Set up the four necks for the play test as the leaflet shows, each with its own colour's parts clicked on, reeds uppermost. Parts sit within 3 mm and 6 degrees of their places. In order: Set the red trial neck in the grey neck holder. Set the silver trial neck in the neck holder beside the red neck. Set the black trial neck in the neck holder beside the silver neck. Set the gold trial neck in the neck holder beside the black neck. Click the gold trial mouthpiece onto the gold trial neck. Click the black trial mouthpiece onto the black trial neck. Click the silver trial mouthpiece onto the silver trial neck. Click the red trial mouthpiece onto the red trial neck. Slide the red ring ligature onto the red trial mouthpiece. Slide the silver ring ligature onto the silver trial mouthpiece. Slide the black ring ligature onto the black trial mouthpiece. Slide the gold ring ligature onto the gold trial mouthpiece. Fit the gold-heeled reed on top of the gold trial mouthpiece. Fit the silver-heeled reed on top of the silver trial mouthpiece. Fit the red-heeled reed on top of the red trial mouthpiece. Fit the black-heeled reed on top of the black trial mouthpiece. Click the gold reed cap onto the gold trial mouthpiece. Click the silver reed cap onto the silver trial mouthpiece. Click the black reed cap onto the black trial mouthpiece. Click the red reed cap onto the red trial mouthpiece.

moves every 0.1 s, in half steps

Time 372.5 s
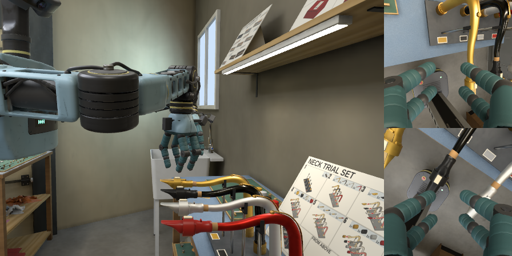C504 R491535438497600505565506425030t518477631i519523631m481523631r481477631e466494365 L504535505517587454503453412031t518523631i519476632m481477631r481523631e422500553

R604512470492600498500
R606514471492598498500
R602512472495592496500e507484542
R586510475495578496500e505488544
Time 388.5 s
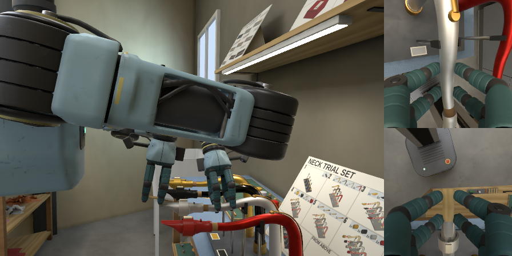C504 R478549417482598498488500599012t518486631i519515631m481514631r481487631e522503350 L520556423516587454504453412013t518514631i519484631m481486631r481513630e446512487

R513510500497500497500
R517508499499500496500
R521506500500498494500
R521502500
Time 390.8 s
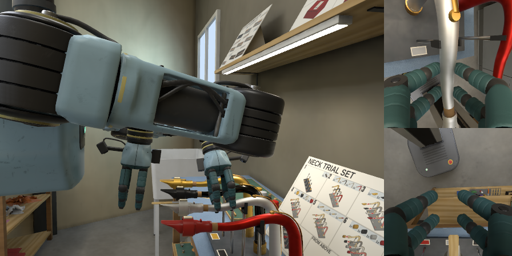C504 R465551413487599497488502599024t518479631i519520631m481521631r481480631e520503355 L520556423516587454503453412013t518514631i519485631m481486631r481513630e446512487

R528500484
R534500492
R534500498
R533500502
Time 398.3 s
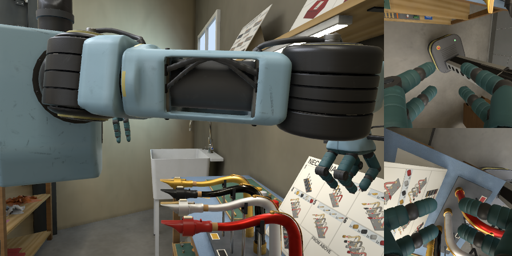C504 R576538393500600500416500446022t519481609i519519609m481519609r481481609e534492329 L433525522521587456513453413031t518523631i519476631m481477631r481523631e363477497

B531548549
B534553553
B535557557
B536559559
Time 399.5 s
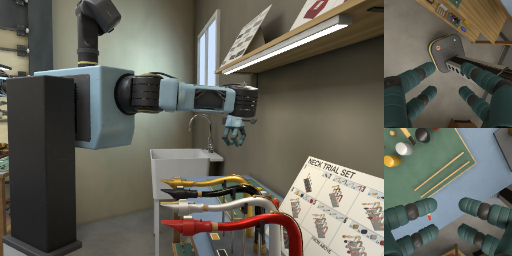C504 R540538549500600500452500412022t519481609i519519609m481519609r481481609e536492472 L353525593540587472553453430031t518523631i519476631m481477631r481523631e304477536

B526541542
B523535536
B519529530
B515522522
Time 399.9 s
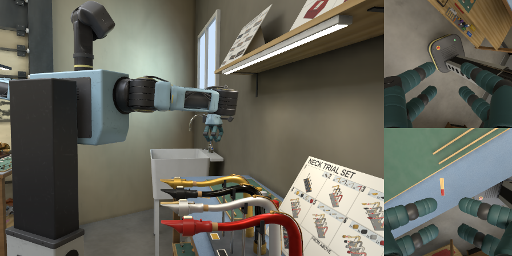C504 R522538580500600500462500407022t519481609i519519609m481519609r481481609e526492503 L332525603543587476561453436031t518523631i519476631m481477631r481523631e289477540

B510515515
B505507508
hold
hold
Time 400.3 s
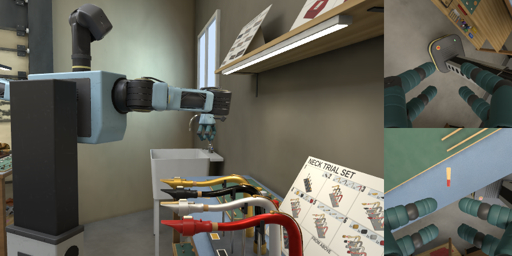C504 R517538588500600500465500406022t519481609i519519609m481519609r481481609e523492510 L326526605543587477563453438031t518523631i519476631m481477631r481523631e285477541

hold
hold
hold
hold
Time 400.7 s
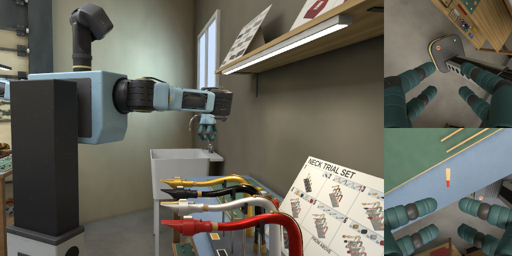C504 R518538587500600500465500406022t519481609i519519609m481519609r481481609e523492511 L327525604543587477563453438031t518523631i519476631m481477631r481523631e285477542

hold
hold
R499504496
R492532498500498500500
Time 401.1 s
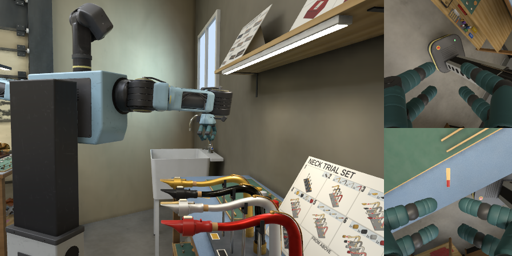C504 R518538587500600500465500406022t519481609i519519609m481519609r481481609e523492511 L326525604543587478563453438031t518523631i519476631m481477631r481523631e285477542

R484566499
R485606500
R492630499
R499644497
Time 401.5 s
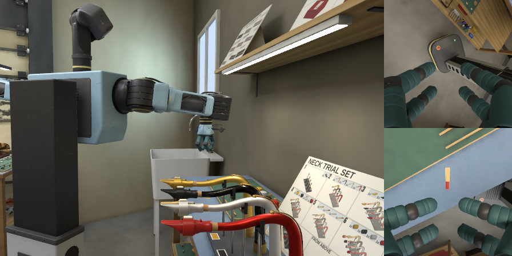C504 R515553587500600500466500406022t519481609i519519609m481519609r481481609e522498511 L326525604543587477563453438031t518523631i519476631m481477631r481523631e285477542

R501646496
R502648494e483552507
R499646496e479550514
R501632496e476546517
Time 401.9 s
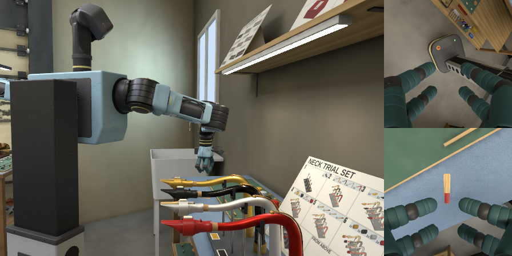C504 R515576587500600499466499406022t519481609i519519609m481519609r481481609e520508513 L326525604543587478563453438031t518523631i519476631m481477631r481523631e285477542

R501610498
R501570496
R501534496
hold
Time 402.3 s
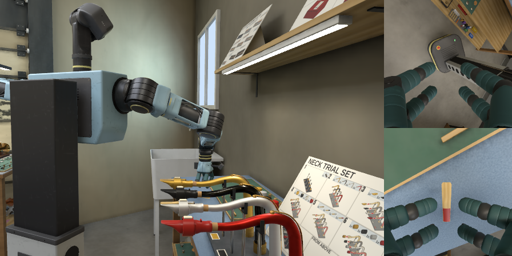C504 R515593587500600499466499406022t519481609i519519609m481519609r481481609e516513515 L326525604543587478563453438031t518523631i519476631m481477631r481523631e285477542

hold
R501500498
hold
R501502498
R500516500
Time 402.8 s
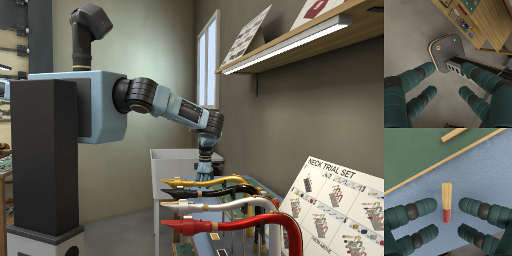C504 R515594587500600500466500406022t519481609i519519609m481519609r481481609e516513515 L326525604543587477563453438031t518523631i519476631m481477631r481523631e285477542

R500534500
R499548502500502500500
R499552502
R500546500
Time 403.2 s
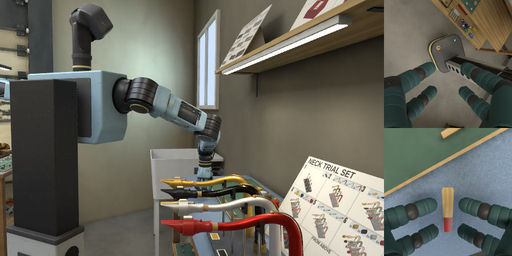C504 R515601588500600500465500406022t519481609i519519609m481519609r481481609e513516517 L326525604543587478563453438031t518523631i519476631m481477631r481523631e285477542

R501538498
R501522496
R501510496
hold
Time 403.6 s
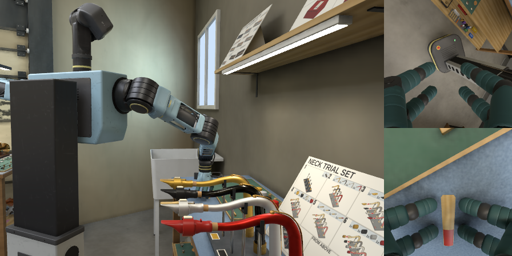C504 R515606588500600500465500406022t519481609i519519609m481519609r481481609e511519518 L326525604543587478563453438031t518523631i519476631m481477631r481523631e285477542

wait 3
R501502498
hold
R501500498
hold
Rt500505500i500495500m500495500r500505500
hold
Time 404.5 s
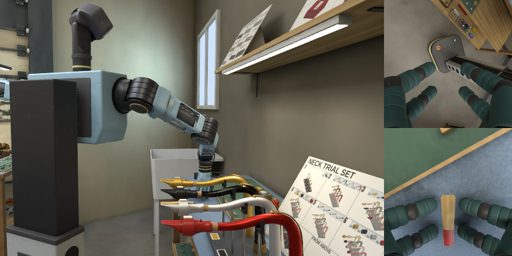C504 R515606588500600500465500406020t519482609i519519609m481518609r481481609e511519518 L326525604543587477563453438031t518523631i519476631m481477631r481523631e285477542

Rt500505500i500495500m500495500r500505500
Rt500505500i500495500m500495500r500505500
Rt500505500i500495500m500495500r500505500
Rt500505500i500495500m500495500r500505500
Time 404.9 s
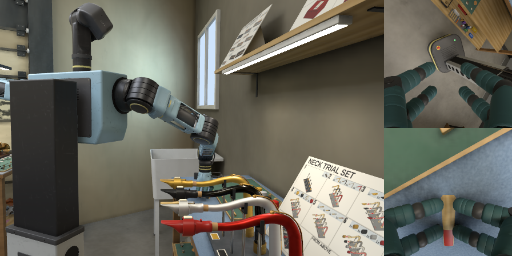C504 R515606588500600500465500406007t519489609i519512609m481512609r481487609e511519518 L326525604543587477563453438031t518523631i519476631m481477631r481523631e285477542

R501502498t500505500i500495500m500495500r500505500
Rt500500499i500500499m500497500r500505500
R501502496t500501499i500498499m500498499r500501499
R501502496t500502497i500496497m500496497r500504497
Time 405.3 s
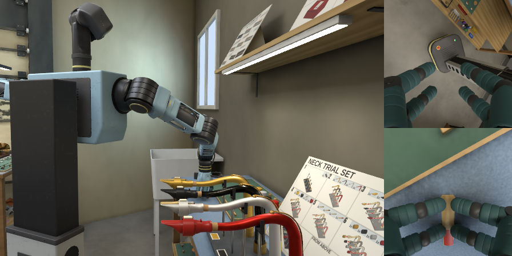C504 R515606588500600500465500406004t519490610i519510609m481510610r481490610e511519518 L326525604543587478563453438031t518523631i519476631m481477631r481523631e285477542

hold
hold
Rm500495497
R501500498500500500500
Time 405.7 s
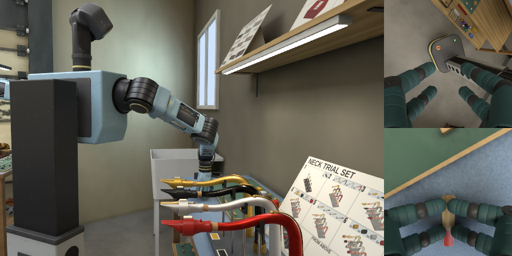C504 R515606588500600500465500406000t519491609i519507607m481511609r481490608e511519518 L326525604543587477563453438031t518523631i519476631m481477631r481523631e285477542

hold
hold
R501496498
R501490496
R501484496
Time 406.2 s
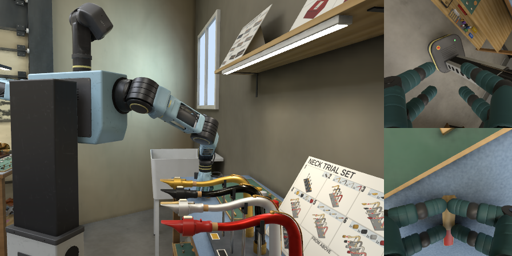C504 R515606588500600500465500406000t519491608i519507607m481511610r481490608e511519518 L326525604543587478563453438031t518523631i519476631m481477631r481523631e285477542

R501478496 L507498498t500502500i500499500m500498500r500502500
R501462498 L535500496
R499444497 L571504495
R492416498501504503500 L609508495i500499500
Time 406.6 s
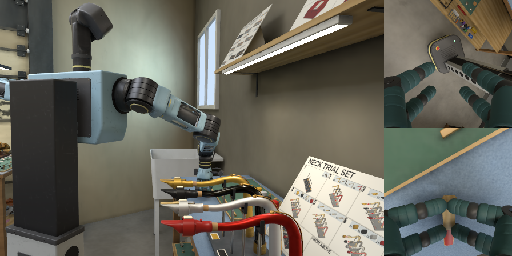C504 R515600588500600500465500406000t519491608i519507607m481511610r481490608e514516516 L331526604543587477563453438033t518525631i519476631m481475631r481525631e286477543

R483392493503512505500 L633508497
R461380485505526510500 L648508497
R437380480507540517500 L652508497
R416386473508550521500 L653510495
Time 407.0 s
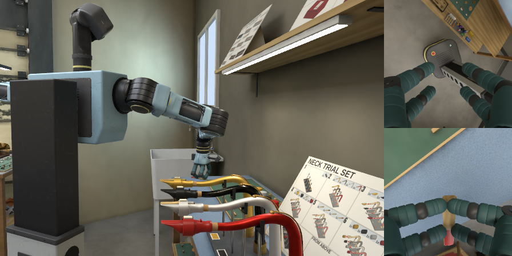C504 R509581586496600504453501412000t519491608i519507607m481511610r481490608e520510509 L355527604542588477563453438034t518525631i519475631m481475631r481525631e288482554

R404390471505558525500e525470462 L653510495
R395398468502562526500 L652508497
R388402468497564528500 L654508497
R384410469491566529500 L654508497501498496500e587558602
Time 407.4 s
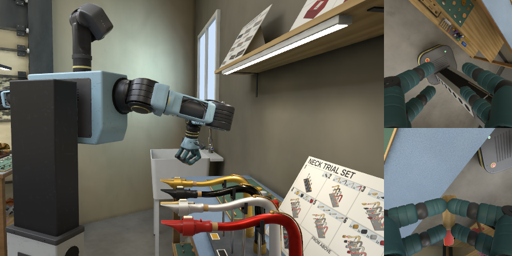C504 R492563582485598511426496433000t519491608i519507607m481511610r481490608e524505503 L381529604542588477563453438034t518525631i519475631m481475631r481525631e297492571

R380414468485566527500 L654510497e596550594
R376420466480568523500 L652508497e608540587
R373424465475568519500 L652508497e619534580
R368432466470570515500 L653508495
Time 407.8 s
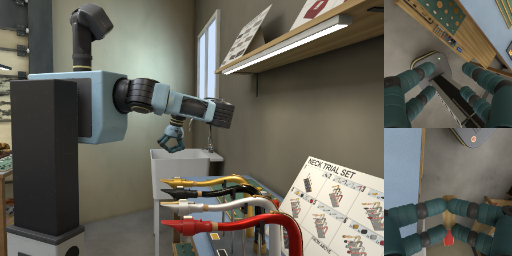C504 R471548577476597509407480469000t519491608i519507607m481511610r481490608e523503506 L407531604543587477563453438034t518525631i519475631m481475631r481525631e315500587

R364438465465572510500 L652510497
R360446463463574503500 L652510497
R357456462461576496500e439480604 L649510495501498498500
R356468464460578487500e425478610 L634508495
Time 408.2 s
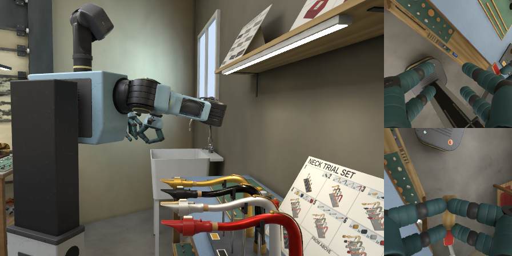C504 R448539571476597500404476516000t519491608i519507607m481511610r481490608e517502521 L434533604543587476563452438034t518525631i519475631m481475631r481525631e338503596

R358480465462578481500 L613506496
R372492467466572476500 L573504496
R392500471472560476500 L534502498
R428504481482540484500
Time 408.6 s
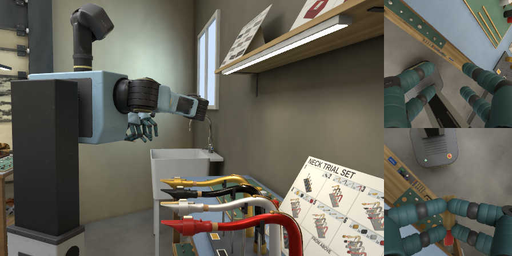C504 R426537565486598488419496558000t519491608i519507607m481511610r481490608e500498538 L449534603543587477563452439034t518525631i519475631m481475631r481525631e352503597

L501498498
hold
hold
hold
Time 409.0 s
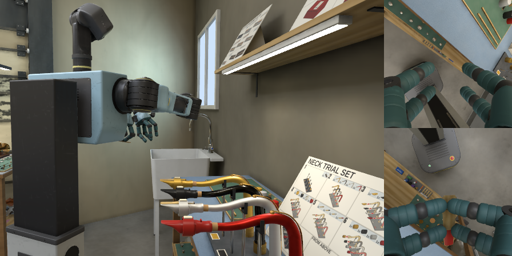C504 R422537564489598485424501565000t519491608i519507607m481511610r481490608e496498541 L449534604544587477563452439034t518525631i519475631m481475631r481525631e352503597

hold
B497497497
B493492492
B488486486
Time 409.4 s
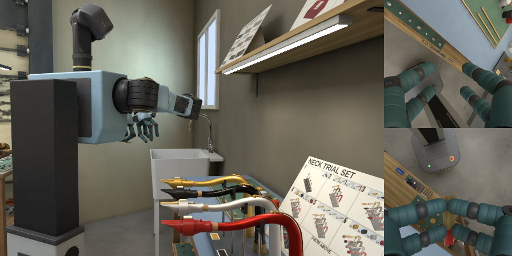C504 R423537563488598485424501566000t519491608i519507607m481511610r481490608e497498538 L450534602544587476562452438034t518525631i519475631m481475631r481525631e354503596

B482480481
B477475475
B472470470
B468466465
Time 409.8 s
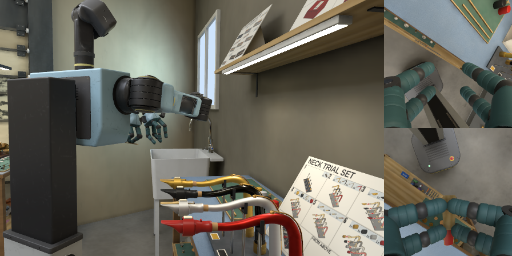C504 R434537548487598486429501571000t519491608i519507607m481511610r481490608e506498519 L464534585542587474558452434034t518525631i519475631m481475631r481525631e367503587

B463462461
B460458457
B456454454
B454452451
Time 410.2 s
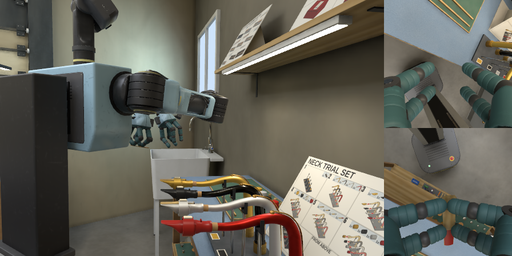C504 R449537521486598488438501579000t519491608i519507607m481511610r481490608e517498483 L483534554539587469549452427034t518525631i519475631m481475631r481525631e388503567

B452450448
B450449446
B449448446
B448447446
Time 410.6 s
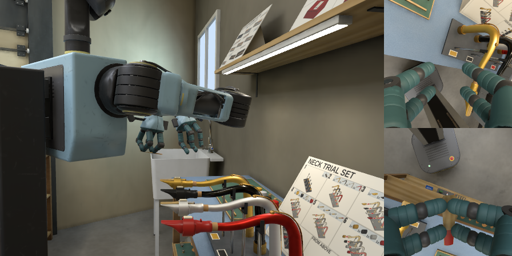C504 R464537484484598490452501587000t519491608i519507607m481511610r481490608e525498436 L503534512533587463537452420034t518525631i519475631m481475631r481525631e410503540

B449447446
B450448447
B451450448
B453452450
